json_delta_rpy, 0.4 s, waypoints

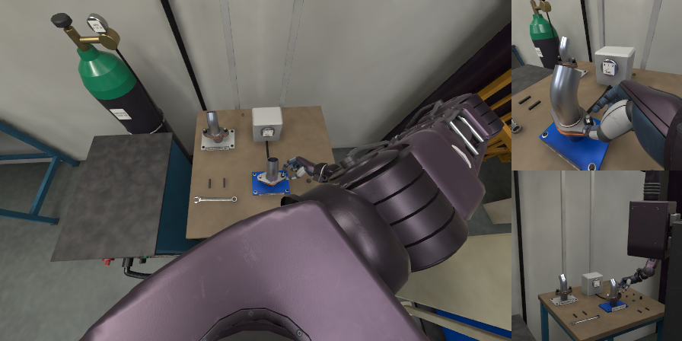R 274 -277 95, 23 66 -71, 94 -33 0, 15, tips 13 20 105, 13 59 106, 6 37 62, -9 34 55, -18 33 50. Base. Head -32 66. Camera 100 -35 735, 35 -21 -91, -53 -85 0

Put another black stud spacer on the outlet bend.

{"arm": {"position": {"x": -9.1, "y": -25.9, "z": 29.1}, "rotation": {"roll": -0.3, "pitch": 0.2, "yaw": 1.6}, "thumb": {"thumb_x": -0.1, "thumb_y": 0.1, "thumb_z": 0.0}, "index": {"index_x": -0.1, "index_y": 0.5, "index_z": 0.0}, "middle": {"middle_x": 0.0, "middle_y": 0.1, "middle_z": 0.2}, "ring": {"ring_x": 0.0, "ring_y": 0.0, "ring_z": 0.2}, "little": {"little_x": 0.3, "little_y": 0.0, "little_z": 0.0}}, "base": {"forward": 0.0, "left": 0.1, "turn_left": 0.0}, "head": {"pan": 0.1, "tilt": 0.0}}
